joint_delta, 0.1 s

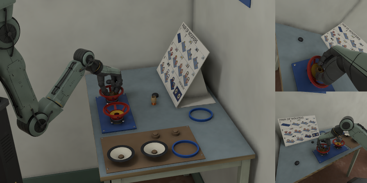R joints 16 4 122 -5 -85 1, 560 -142 66, 5 -7 -100, 94 -34 7, 25, tips 20 34 148, 31 78 149, 8 77 149, -13 48 79. Torso joints 590. Base. Camera -947 -1022 999, 79 39 -48, 42 -91 -5

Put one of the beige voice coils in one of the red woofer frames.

R509530522506450490503t500499501i500502501m500502500r500500500 B500500500
